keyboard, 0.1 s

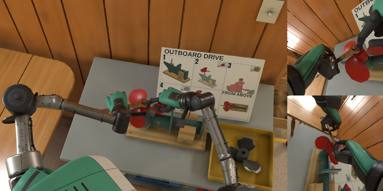R 68 1188 653, -14 99 9, -82 -17 55, 0, tips 32 78 94, 29 107 122, 6 41 64, -10 38 59, -22 37 55. L -88 1196 669, -4 97 22, 18 22 -96, 5, tips 17 -32 107, 19 -59 109, 7 -45 63, -11 -44 56, -22 -41 51. Base. Camera 1417, 0 86 52, 100 1 0

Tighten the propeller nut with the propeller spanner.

R> a1 r1 w1 L> x5
